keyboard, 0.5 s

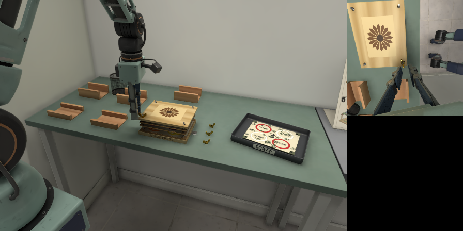R -125 389 687, -1 100 0, -10 0 -99, 23. Base. Camera 478, 1 51 86, 100 -1 0

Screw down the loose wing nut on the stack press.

> d16 w1 e9
